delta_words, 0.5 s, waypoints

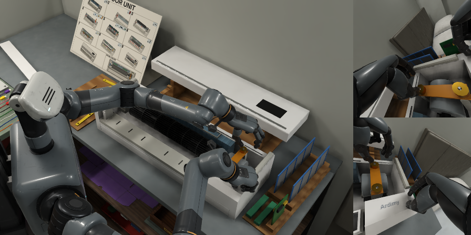R 210 1019 739, -2 99 17, 99 0 10, 5, tips 17 31 124, 25 61 125, 6 44 75, -13 40 67. L 256 999 904, 21 98 -3, -96 21 16, 34, tips 17 -21 123, 26 -72 125, 6 -72 124, -13 -40 67. Base. Camera 1165, 0 69 72, 100 0 0

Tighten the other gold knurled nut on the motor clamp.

R down 7 tipaway 0 open 1t501500501i500501500m500500500r500500501 L left 3 down 3 ccw 4 tipleft 3 open 1t500500501i500500500m500500500r500501500 B500500500
